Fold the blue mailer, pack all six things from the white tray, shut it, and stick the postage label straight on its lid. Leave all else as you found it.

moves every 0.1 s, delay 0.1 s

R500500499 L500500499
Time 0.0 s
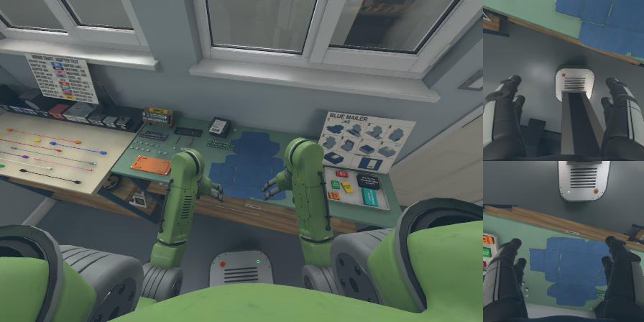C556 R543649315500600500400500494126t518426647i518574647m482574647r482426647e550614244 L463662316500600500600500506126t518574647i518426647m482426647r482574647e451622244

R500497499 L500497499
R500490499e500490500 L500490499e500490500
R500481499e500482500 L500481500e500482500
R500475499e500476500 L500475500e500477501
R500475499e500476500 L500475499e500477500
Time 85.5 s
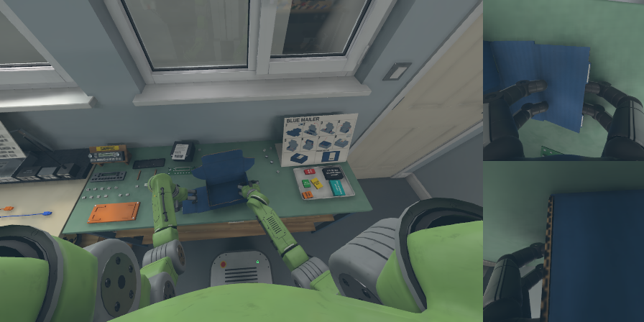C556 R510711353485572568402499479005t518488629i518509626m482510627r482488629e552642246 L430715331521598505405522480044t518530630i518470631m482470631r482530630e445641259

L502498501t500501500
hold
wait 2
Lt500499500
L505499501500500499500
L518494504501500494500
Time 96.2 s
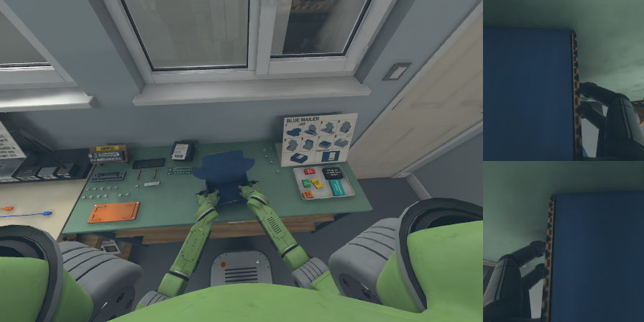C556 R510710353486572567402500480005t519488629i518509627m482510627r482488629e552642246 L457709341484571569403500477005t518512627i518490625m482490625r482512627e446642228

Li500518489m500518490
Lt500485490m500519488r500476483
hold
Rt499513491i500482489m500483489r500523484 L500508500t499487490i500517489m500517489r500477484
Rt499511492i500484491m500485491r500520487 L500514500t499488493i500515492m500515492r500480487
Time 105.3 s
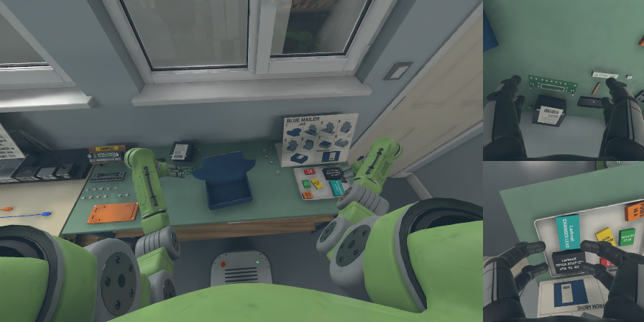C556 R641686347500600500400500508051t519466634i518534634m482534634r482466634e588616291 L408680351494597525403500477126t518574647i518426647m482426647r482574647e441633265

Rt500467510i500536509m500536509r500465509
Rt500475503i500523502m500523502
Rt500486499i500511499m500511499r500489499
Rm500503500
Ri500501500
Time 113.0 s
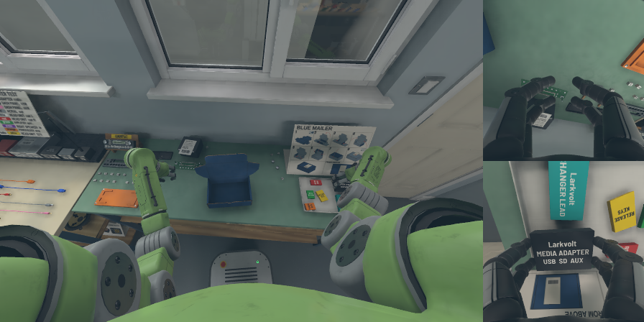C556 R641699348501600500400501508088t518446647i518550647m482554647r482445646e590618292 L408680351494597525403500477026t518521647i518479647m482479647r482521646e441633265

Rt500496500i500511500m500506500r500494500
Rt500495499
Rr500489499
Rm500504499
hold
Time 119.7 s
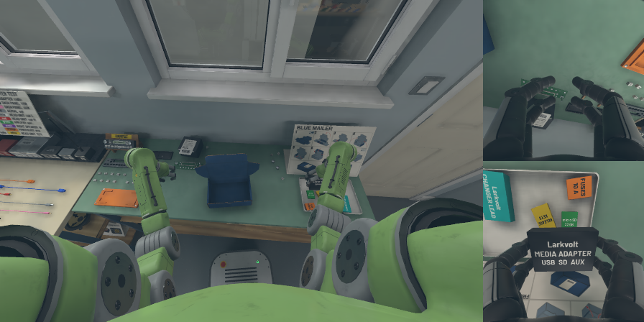C556 R598690347501600500400501501092t518445647i518554647m482553647r482445647e563626277 L408680351494597525403500477026t518521647i518479647m482479647r482521646e441633266

R432497493
R432497494
R433498494500498502500
R433498494e486501490
R433499494e488501494
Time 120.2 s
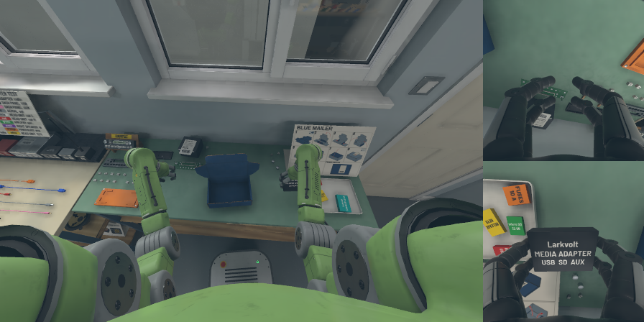C556 R564689344501600501400501498092t518445647i518554647m482553647r482445647e552627268 L408680351494597525403500477026t518521647i518479647m482479647r482521646e442633266

R433500494499499501500e488500498
R433500493
R432500493500499501500
R433500493500498501500
R433500493
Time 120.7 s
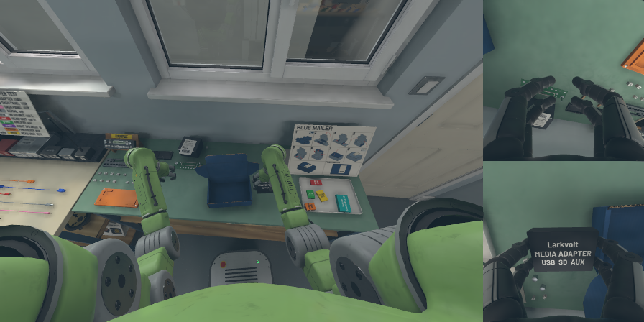C556 R530689342501600500400501496092t518445647i518554647m482553647r482445647e546626266 L408680351494597525403500477026t518521647i518479647m482479647r482521646e441633266

R433499494
R433499494500499502500
R433499494
R436502493500499501500
R448514495500499501500
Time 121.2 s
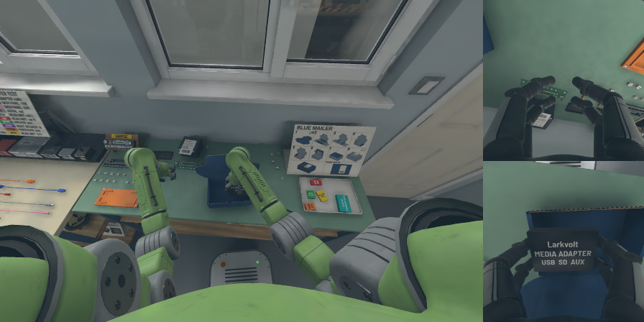C556 R496689339501600500400501494092t518445647i518554647m482553647r482445647e535624273 L408680351494597525403500477026t518521647i518479647m482479647r482521646e442633266

R465529496
R483539497
R495540498
R500534499
R501523499
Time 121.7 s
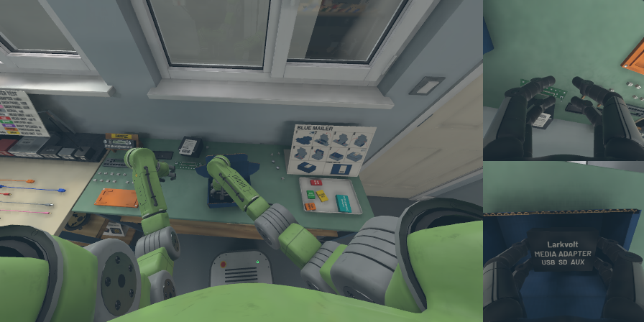C556 R480703338501600499400501493092t518445647i518554647m482553647r482445647e527625279 L408680351495597525403500477026t518521647i518479647m482479647r482521646e442633265

R501511499
R501504499
hold
hold
hold
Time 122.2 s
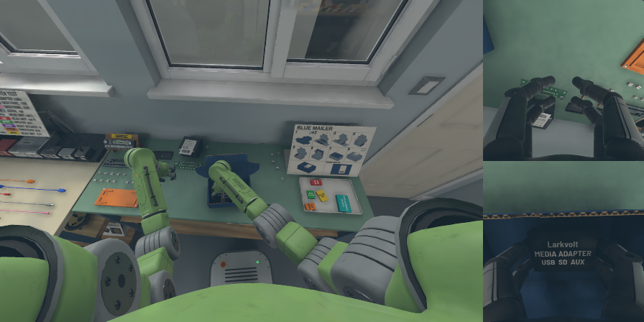C556 R480710338500600500400500493092t518445647i518554647m482553647r482445647e526627280 L408680351495597525403500477026t518521647i518479647m482479647r482521646e442633266

hold
R502499499
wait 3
R501499501 B499500500
R501499504 B497500500
R501499507 B493500500
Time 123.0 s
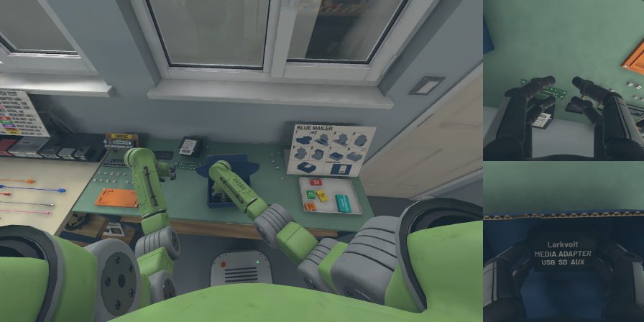C556 R480710338500600500400500493092t518445647i518554647m482553647r482445647e526627279 L408680351495597525403500477026t518521647i518479647m482479647r482521646e442633265

R501499509 B489500500
R500499510 B487500500
R500499510 B487500500
R500499510 B487500500
R500499510 B489500500
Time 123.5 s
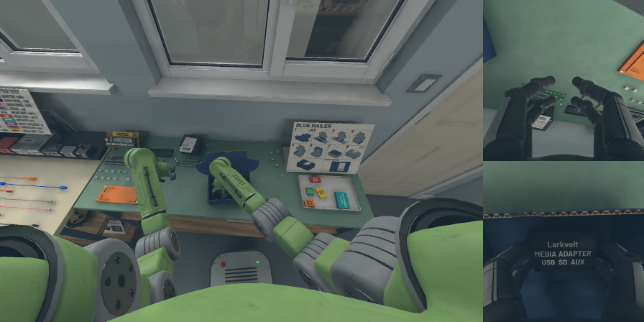C556 R480710344500600500400500493092t518445647i518554647m482553647r482445647e524625284 L408680351495597525403500477026t518521647i518479647m482479647r482521646e442633265

R500500508 B492500500
R501499505 B496500500
hold
hold
hold
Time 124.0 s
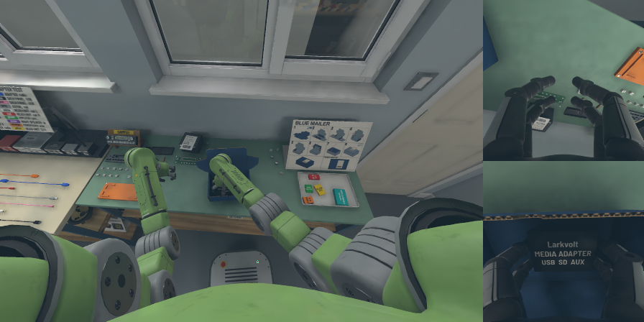C556 R480710347500600500400500493092t518445647i518554647m482553647r482445647e523624287 L408680352495597525403500477026t518521647i518479647m482479647r482521646e442633266

hold
hold
Rt500509500i500485500m500484500r500517500
R501500499t500503500i500496500m500495500r500505500
Rt500499500i500501500m500501500r500499500
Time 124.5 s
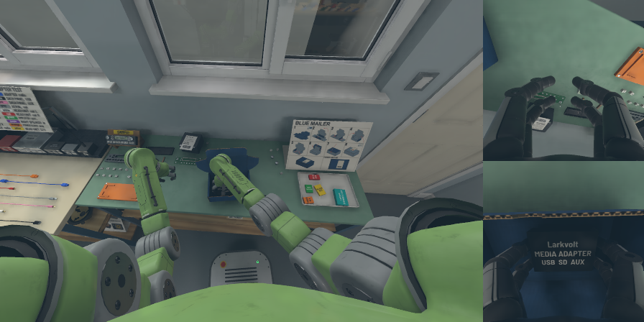C556 R480710347500600500400500493093t518445647i518554647m482553647r482445647e523624287 L408680351495597525403500477026t518521647i518479647m482479647r482521646e442633265

Rt500499500i500501500m500501500r500499500
R501498499t500498500i500502500m500502500r500498500
R501495499t500498500i500502500m500502500r500498500
R501483499t500494500i500506500m500506500r500494500
R502469499t500493500i500507500m500508500r500494500
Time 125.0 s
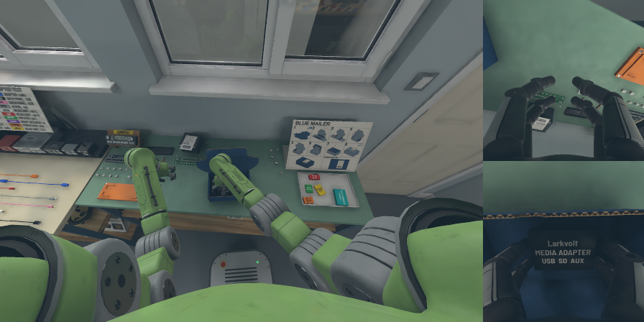C556 R480709347500600500400500493099t518442647i518557647m482557647r482442646e523624287 L408680351495597525403500477026t518521647i518479647m482479647r482521646e442633265

R505454499t500495500m500506500
R512448498
R532463496
R554484495
R567497494
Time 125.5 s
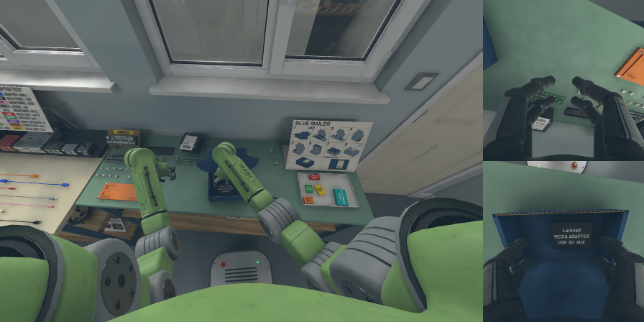C556 R488689346500600501400500493112t518436647i518563647m482563647r482436646e529621282 L408680351495597525403501478026t518521647i518479647m482479647r482521646e442633266

R568499494
R568501494499501499500
R567501494
R567500494
R567500494
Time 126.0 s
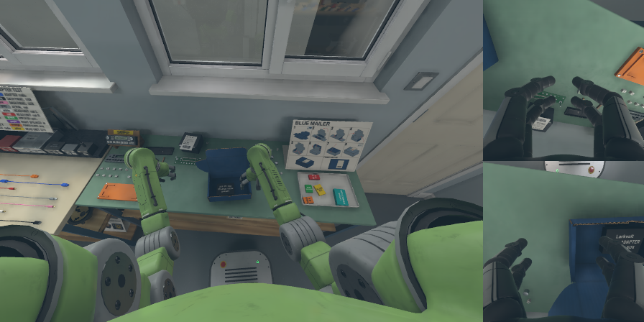C556 R522689343499600500400499494112t518436647i518563647m482563647r482436646e543624270 L408680351495597525403501478026t518521647i518479647m482479647r482521646e441633266

R567500494500501499500
R568501493
R568501493500501499500
R567501494500502499500
R567502494500503499500
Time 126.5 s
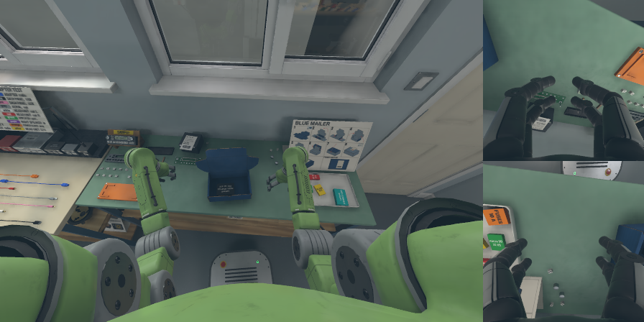C556 R556689341499600500400499495112t518436647i518563647m482563647r482436646e550626264 L408680351495597525403501478026t518521647i518479647m482479647r482521646e441633266

R567503494500504499500e512506505 Le500499501
R567503494500504499500
R567503493500504498500
R568502493500505498500
R567502493500505499500
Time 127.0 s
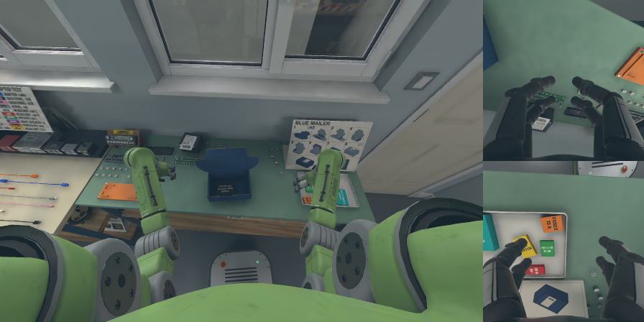C556 R590690338499600500400499502112t518436647i518563647m482563647r482436646e557627267 L408680351495597525403500477026t518521647i518479647m482479647r482521646e441633266

R567502494500505499500
R567503494500505499500
R566504494500504498500
R563504494500504498500
R552507494500504499500
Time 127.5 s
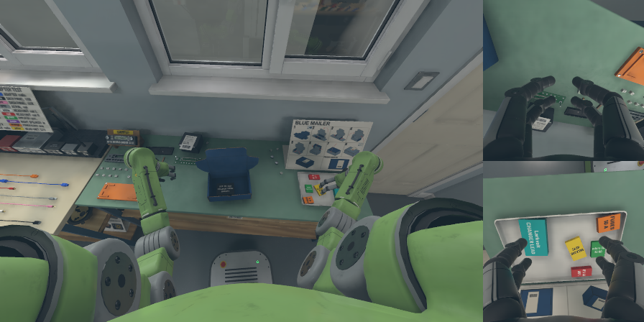C556 R623692335499600500401499510112t518436647i518563647m482563647r482436646e571625276 L408680351495597525403500478026t518521647i518479647m482479647r482521646e441633266

R539509495
R521507497
R508502498501501498500
hold
hold
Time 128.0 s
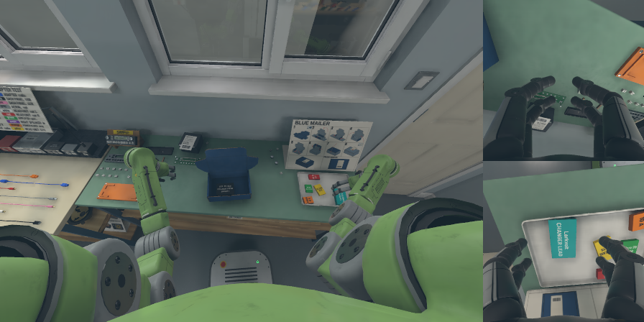C556 R637695333499600500401499514112t518436647i518563647m482563647r482436646e581623280 L408679351494597525403500477026t518521647i518479647m482479647r482521646e441633265

hold
hold
R499500499
R498500499
hold
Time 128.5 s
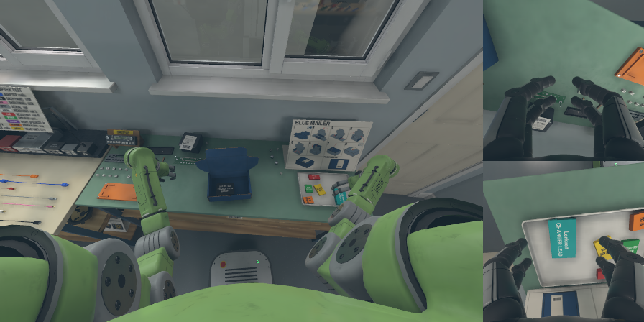C556 R637695333500600500401500514112t518436647i518563647m482563647r482436646e581623280 L408679351494597525403500477026t518521647i518479647m482479647r482521646e441633266

hold
hold
Rt500506500i500495500m500495500r500506500
Rt500512500i500490500m500489500r500512500
Rt500511500i500489500m500488500r500513500
Rt500508500i500489500m500489500r500513500
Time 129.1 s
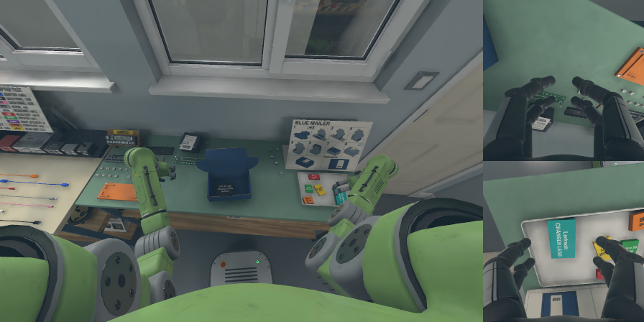C556 R636695333500600500401500514096t518444647i518557647m482556647r482444646e581623280 L408679351494597525403500477026t518521647i518479647m482479647r482521646e441633266

Rt500504500i500489500m500488500r500512500
Rt500504500i500489500m500490500r500506500
Rt500506500i500496500m500495500r500505500
Rt500508500i500496500m500497500
Rt500499500i500496500m500496500r500505500
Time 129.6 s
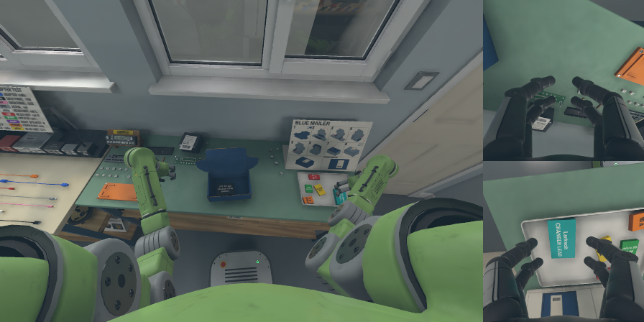C556 R636695333500600500401500514074t518453647i518543647m482543647r482457646e581623280 L408679351494597525403500477026t518521647i518479647m482479647r482521646e441633266

Rt500504500i500485499m500485499r500514499
Rt500501500i500499500m500499500r500501500
Rt500504500m500503500
Rm500507500
Rt500502500
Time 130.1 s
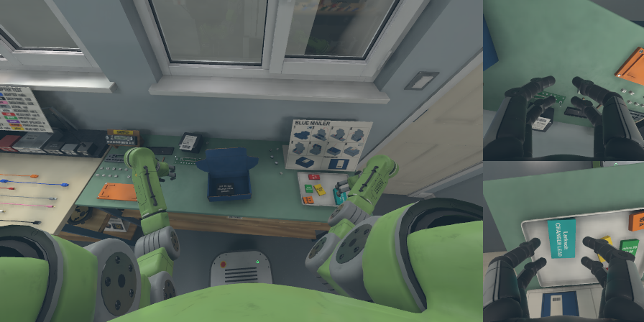C556 R636695333500600500401500514065t518457647i518539647m482539647r482461646e581623280 L408679351494597525403500477026t518521647i518479647m482479647r482521646e441633266

Rr500498500
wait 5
R500505500500499500500
R500515500
R500523500500498500500
R500526500
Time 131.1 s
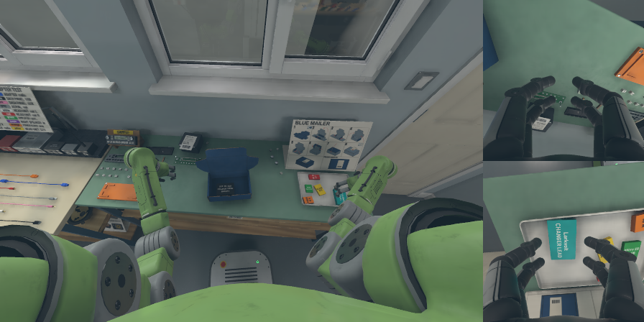C556 R637698334500600500401500513066t518459647i518541647m482541646r482459646e582624281 L408679351494597525403500477026t518521647i518479647m482479647r482521646e441633266

R500525499
R499522499
R500514499
R499506499
hold
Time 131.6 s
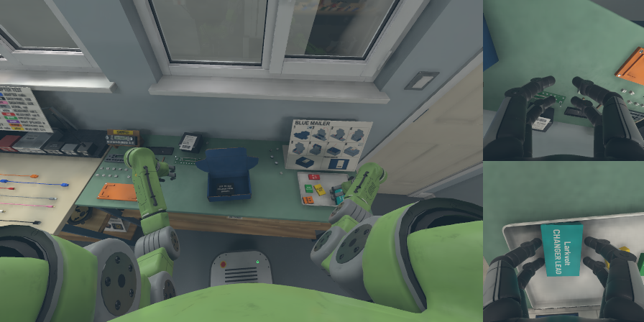C556 R637710334499600500401499512066t518459647i518541647m482541646r482459646e583625282 L408679351494597525403500477026t518521647i518479647m482479647r482521646e441633265

hold
hold
R500499499
Rt500503500i500497500m500497500r500503500
Rt500505500i500495500m500495500r500505500
Rm500495500r500505500
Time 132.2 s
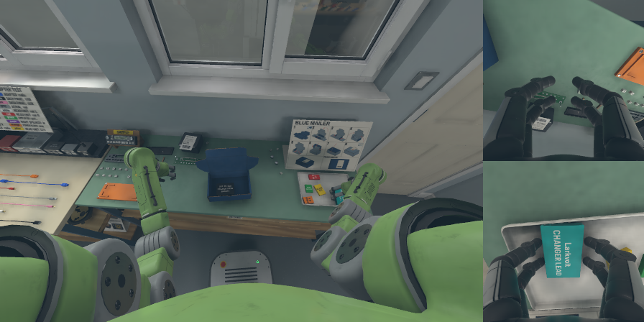C556 R637710334500600500401500512063t518460647i518539647m482540646r482460646e583626282 L408679351494597525403500477026t518521647i518479647m482479647r482521646e441633265

Rt500505500i500495500m500495500r500505500
Rt500501500i500499500m500499500r500501500
Rt500507499i500491499m500491499r500509499
Rt500513497i500481496m500482497r500518497
Rt500517495i500475493m500476494r500525494
Rt500516496
Rt500514497i500478495m500479495r500521495
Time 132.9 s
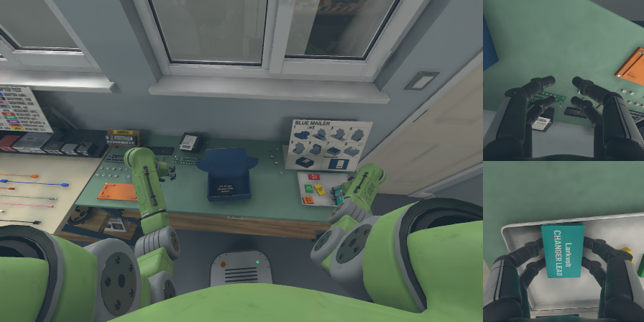C556 R637710334500600500401500512051t518466646i518534646m482534646r482466646e583626282 L408679351494597525403500477026t518521647i518479647m482479647r482521646e441633265

Rt500513497i500480495m500480495r500520495
R499498499i500481496m500481496r500519496
R499496499t500512498m500482496r500518496
R499489499i500482496
R500481499m500483496
R500474499r500517496
R499472499t500512497
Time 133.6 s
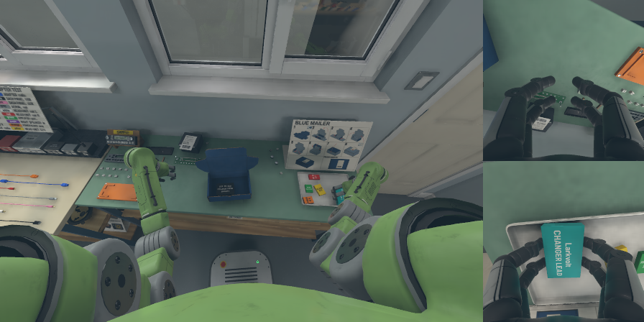C556 R637706334500600500401500512052t518466647i518534646m482534646r482466646e582625281 L408679351494597525403500477026t518521647i518479647m482479647r482521646e441633265

R499480499i500483496
hold
hold
Ri500481496m500482496r500518496
R498497500
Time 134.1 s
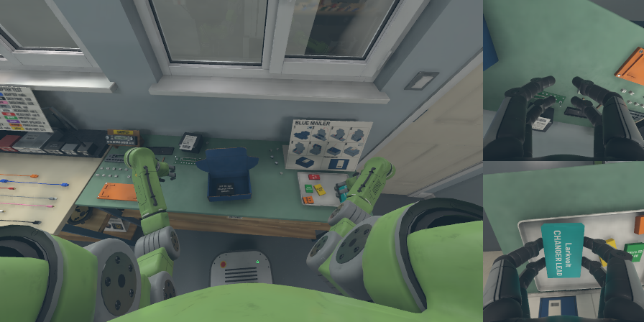C556 R637699334500600500401500512052t518466646i518534646m482534646r482466646e582624281 L408679351494597525403500477026t518521647i518479647m482479647r482521646e441633266

R488489500500499500500
R475481501500498500500
R457481502500497500500
R443485503500496500500
R434491504500496501500
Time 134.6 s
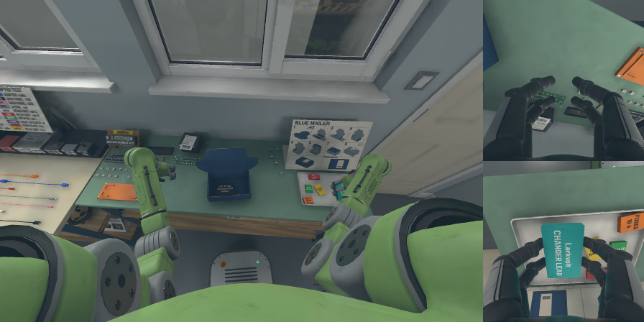C556 R627693335500600500400500510052t518466646i518534646m482534646r482466646e575625277 L408679351494597525403500477026t518521647i518479647m482479647r482521646e441633265

R432494505500496501500
R432497505499496501500e471505484
R432498504499496501500e475504485
R433497505500496501500e479502486
R432497505500496501500
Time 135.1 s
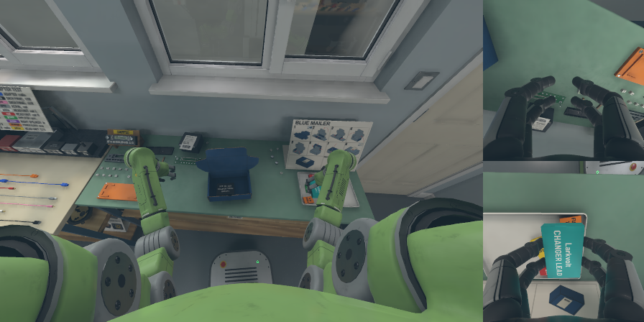C556 R594690338501600500400501503052t518466646i518534646m482534646r482466646e559627268 L408680351494597525403500477026t518521647i518479647m482479647r482521646e441633266

R432497505500496502500
R432497504500496502500
R432498504500497501500
R432499504500497501500
R432499505
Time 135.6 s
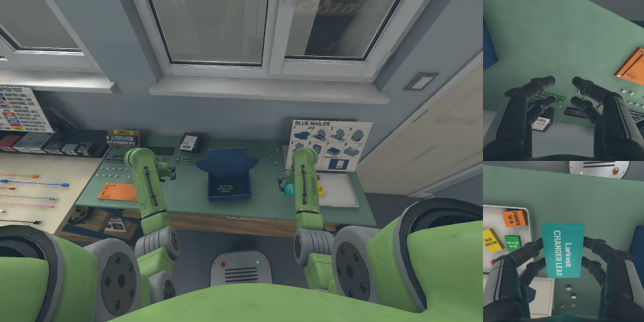C556 R559690341501600500400501496052t518466646i518534646m482534646r482466646e551627264 L408680351494597525403500477026t518521647i518479647m482479647r482521646e442633266

R431499505
R431499505
R432500505
R432500504
R431499504500499501500r500519496
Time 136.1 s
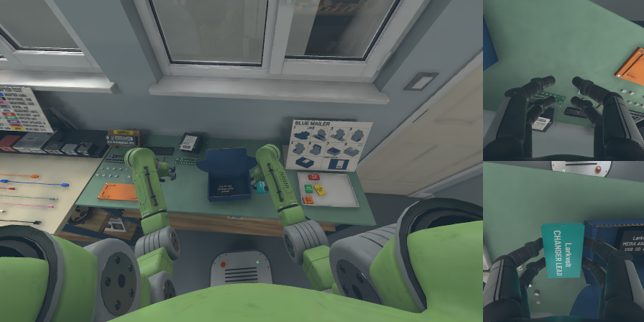C556 R524689344501600500400501494052t518466646i518534646m482534646r482466646e544625269 L408680351494597525403500477026t518521647i518479647m482479647r482521646e442633266

R432499505
R432499505
R434502504
R439508504
R460522502
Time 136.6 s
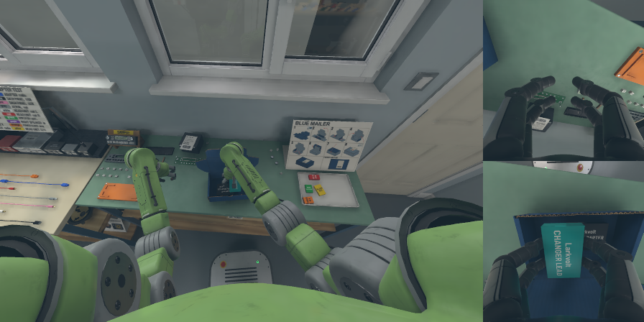C556 R493690346501600500400501494052t518466646i518534646m482534646r482466646e530621281 L408680351494597525403500477026t518521647i518479647m482479647r482521646e442633265

R483534500
R498534499
R501524499
R501511499
R501504499
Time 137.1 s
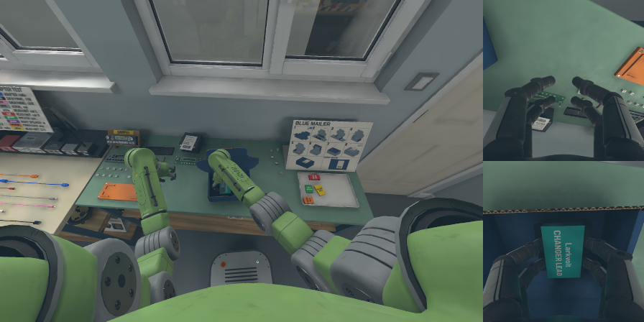C556 R480704348501600499400501494052t518466646i518534646m482534646r482466646e523622287 L408680351495597525403500477026t518521647i518479647m482479647r482521646e442633265

hold
hold
hold
hold
R502498499
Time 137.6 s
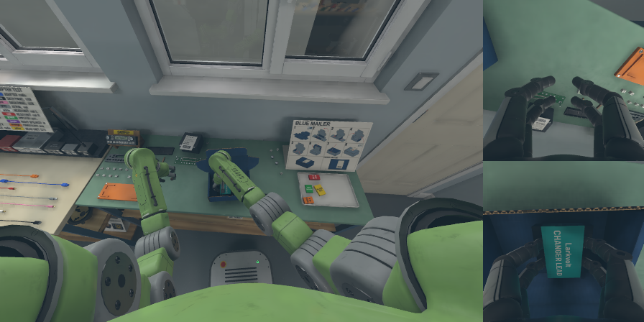C556 R480705348500600500400500494052t518466646i518534646m482534646r482466646e523622287 L408680351495597525403501477026t518521647i518479647m482479647r482521646e442633265

hold
R502499499
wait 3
Rt500506499i500490498m500490498r500510498
R501500499t500499500i500499500m500499500r500501500
Ri500501500m500501500r500499500
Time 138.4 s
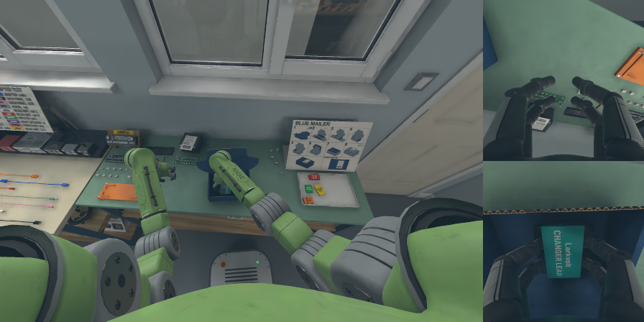C556 R480705348500600500400500494052t518466646i518534646m482534646r482466646e523622287 L408680351495597525403500477026t518521647i518479647m482479647r482521646e442633265

R501498499t500499500i500501500m500502500r500499500
R501497499t500499500i500502500m500502500r500499500
R501494499t500498500i500502500m500502500r500498500
R501482498t500492500i500508500m500508500r500492500
R504469499t500493500m500507500r500493500
